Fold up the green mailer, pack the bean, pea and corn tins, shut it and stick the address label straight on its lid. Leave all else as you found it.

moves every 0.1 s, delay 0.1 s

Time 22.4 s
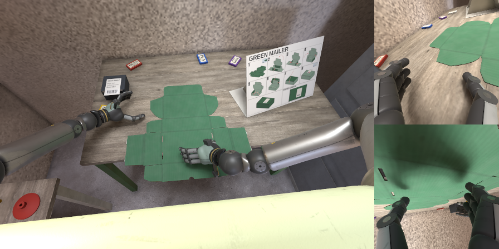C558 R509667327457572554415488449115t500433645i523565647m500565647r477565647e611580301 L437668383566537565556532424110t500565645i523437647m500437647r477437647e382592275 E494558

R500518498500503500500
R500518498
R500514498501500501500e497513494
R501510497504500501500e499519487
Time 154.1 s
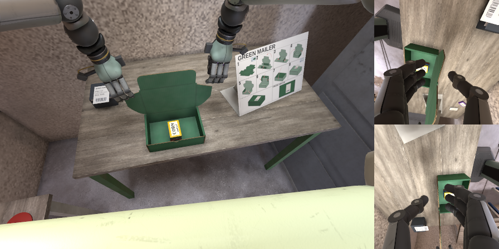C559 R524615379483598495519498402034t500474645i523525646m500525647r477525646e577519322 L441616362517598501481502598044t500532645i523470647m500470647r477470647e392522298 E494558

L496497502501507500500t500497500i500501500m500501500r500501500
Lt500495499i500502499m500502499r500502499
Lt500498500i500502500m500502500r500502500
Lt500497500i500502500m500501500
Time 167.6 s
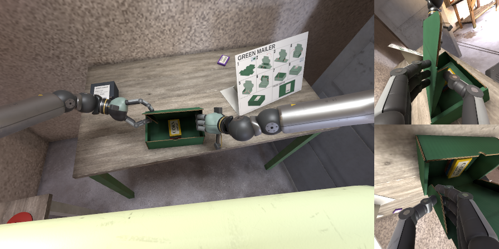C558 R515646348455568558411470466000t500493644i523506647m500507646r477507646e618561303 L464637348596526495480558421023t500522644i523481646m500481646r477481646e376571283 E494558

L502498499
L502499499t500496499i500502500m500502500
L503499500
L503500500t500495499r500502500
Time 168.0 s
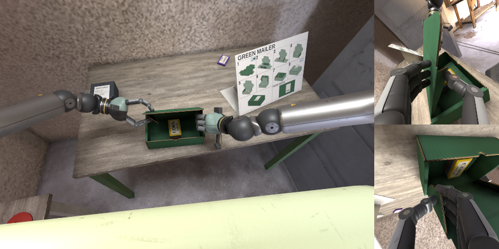C558 R515646348456568558411470466000t500493644i523507647m500507646r477507646e618561303 L465637348596526495480558421023t500522644i523481646m500481646r477481646e376571283 E494558

L503500499t500494499i500502500m500502500r500503500
Lt500494498i500503499m500503499
Lt500493498i500504499m500504499r500504499
L501499499t500493498i500504499m500505499r500504499
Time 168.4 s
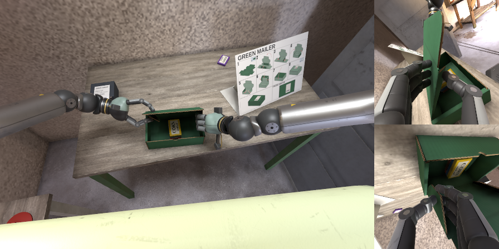C558 R515646348456568558411470466000t500493644i523507647m500507646r477507646e618561303 L465637348596526495480558421019t500519644i523482646m500482646r477482646e376571283 E494558

Lt500492498i500504499r500504499
Lt500492497i500504499m500504499r500504499
Lt500491497i500505499m500505499r500505499
Lt500491497i500505499m500506498r500505499
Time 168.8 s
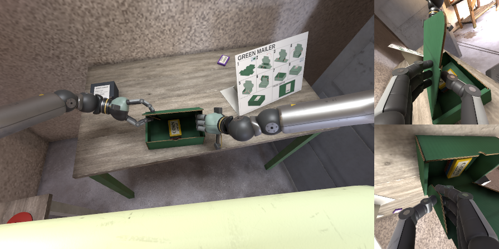C558 R515646348455568558411470466000t500493644i523506647m500507646r477507646e618561303 L465637348596526495480558421014t500516643i523485645m500485645r477485646e376571283 E494558

Lt500491497i500505499r500505499
Lt500491497i500505499m500506498r500505499
Lt500491497i500506499m500506499r500505499
Lt500491497i500506499m500506499r500505499
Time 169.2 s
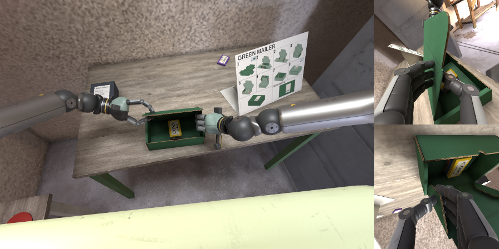C558 R515646348455568558411470466000t500493644i523506647m500507646r477508646e618561303 L465637348596526495480558421005t500512642i523489644m500489644r477489645e376571283 E494558

Lt500490496i500506498m500506498r500506498
Rt500509496i500493496m500490495r500492496 Lt500489496i500507498m500507498
Rt500501500i500499500m500499500r500499500 Lt500487494m500508497r500507498
Rt500499500i500501500m500501500r500501500 Li500508497
Lt500486493i500508497m500508497r500508498
Rt500499499i500501499m500500499r500500499 Lt500485493i500509497m500509497
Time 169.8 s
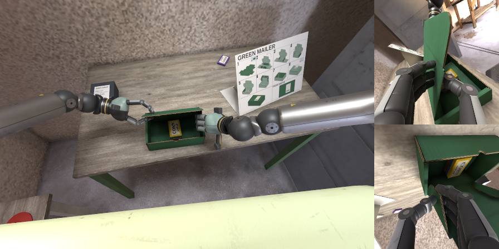C558 R515646348455568558411470466000t500491644i523508647m500509647r477510647e618561303 L465637348596526495480557421003t500511643i523490645m500490645r477490645e376571283 E494558

Rt500499500m500501500r500500499 Lt500484492r500508497
Rt500495500i500505500m500505500r500504500
Rt500489501i500510500m500509500r500509500 Lt500482491i500510496m500510496r500509497
Rt500486500i500511500r500510500
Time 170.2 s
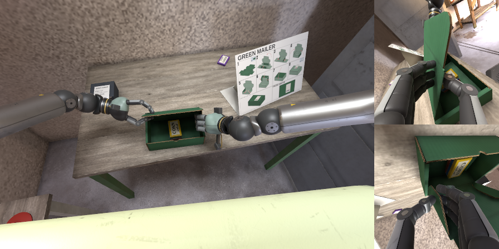C558 R515647348455569557411470466008t500487644i523511646m500513647r477513646e618561303 L465637348596526495480558421003t500511643i523491645m500491645r477490645e376571283 E494558

Rt500487500i500508500m500506500r500506500 Lt500480490i500511495m500511495r500510496
Rt500495500
Rt500500501 Lt500479489i500512495m500512495r500511496
hold
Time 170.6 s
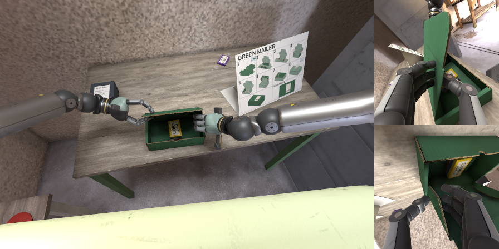C558 R515647348455569557411470466024t500477645i523519646m500519647r477519646e618561303 L465637348596526495480558421002t500511643i523491645m500491645r477491646e376571283 E494558

Lt500478488i500513494m500513494r500512495
hold
Rt500501500 Lt500476487i500514494m500514494
R504494495t500499500i500501500m500502500r500501500 Lt500476486r500513494
R509485487
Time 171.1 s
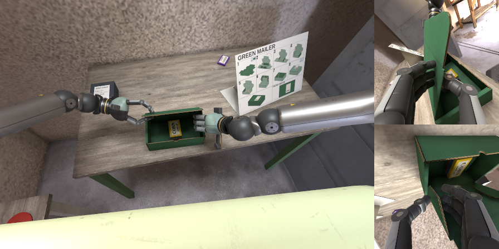C558 R516646347455569557411470466022t500479645i523519647m500519647r477519646e619560302 L465637348596526495480558421002t500511643i523491645m500491645r477491646e376571283 E494558

R513478482t500498500i500502500m500503500r500502500
R515476481r500502500
R520479483500501500500t500497500i500503500m500503500r500503500
R529480486499502499500t500496500i500504500m500503500r500504500e525483471
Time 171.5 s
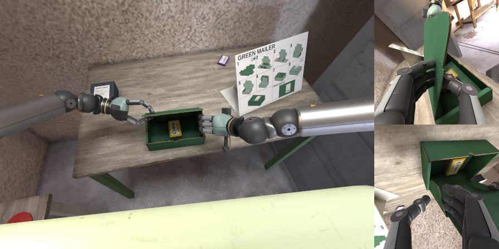C558 R522636340456568558411470466027t500477645i523521647m500522647r477521646e628556293 L465637348596526495480558421002t500511643i523491645m500491645r477491646e376571283 E494558

R532480492491501503500t500497500i500503500r500503500e523475468 L501502496503501501500
R527479501480500510500t500495500i500505500m500505500r500505500 L501507492509501502500
R520481507471499513500t500498500i500502500m500502500r500502500 L502511489513500502500
R512483509468498514500t500495500i500505500m500505500r500505500 L502513489514500502500e495499493
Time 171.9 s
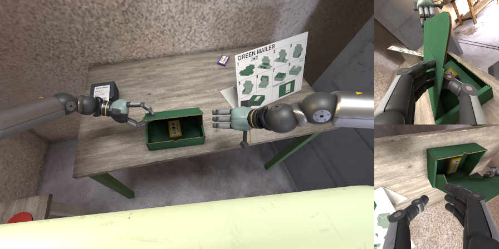C558 R534628339447575539415453476035t500473645i523526647m500526647r477526646e636546281 L465639345596528498479566428002t500511643i523491645m500491645r477491646e374572281 E494558

R507483510467498515500t500498500i500502500m500501500r500502500 L501513490514500502500
R505484509468498516500t500495500i500505500m500505500r500505500 L501513491514500503500
R490486505475498513500t500498500i500501500m500502500r500501500 L501510492511501502500
R464490497489498506500t500495500i500504500m500505500r500504500 L500505495505500501500
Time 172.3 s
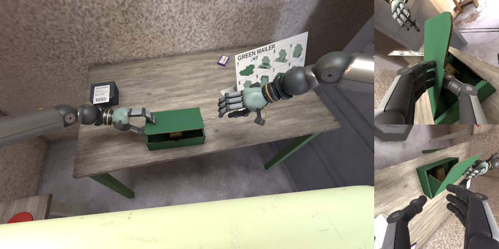C558 R534621341430571503429430500042t500469645i523529647m500529647r477529647e633543286 L466644342595530503477578442002t500511643i523491645m500491645r477491646e372572278 E494558

R446493492t500498500i500502500m500502500r500501500e478498533
R441494490t500495500i500505500m500504500r500505500e475497535
R443495490t500498500i500502500m500501500r500502500e472497535
R442495489t500495500i500504500m500504500r500505500
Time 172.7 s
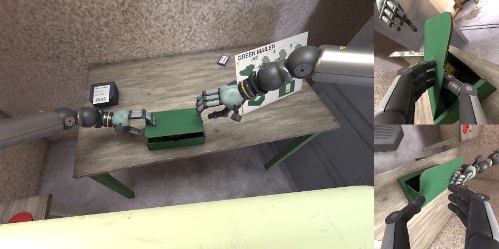C558 R510619338430571501429430501049t500466645i523533647m500532647r477532647e623542301 L466645341595530504478579443002t500511643i523491645m500491645r477490646e372572277 E494558

R442494490t500498500i500502500m500502500r500502500 Lt500475486m500515493r500514494
R443495490t500496500i500504500m500504500r500504500
R442494490t500498500i500502500m500502500r500502500e455501532
R443495490t500497500i500503500m500503500r500503500e454499530
